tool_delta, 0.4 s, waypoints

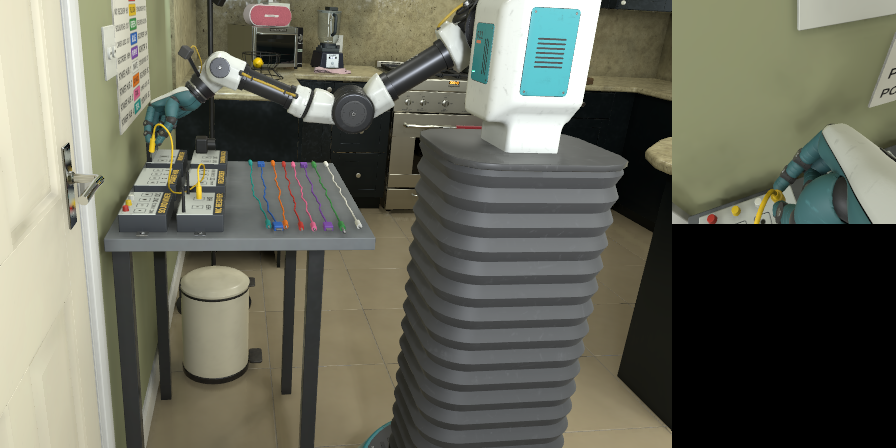R -395 311 1352, -22 79 -57, -89 8 45, 0, tips 8 36 124, 16 56 125, 7 45 63, -10 43 56, -22 42 51. Base. Camera 1338, 2 34 94, 100 -6 0

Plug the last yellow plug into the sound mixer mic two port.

R499500500500500500499t503509497i502491497m500500501r500500500l501500501 B500500517
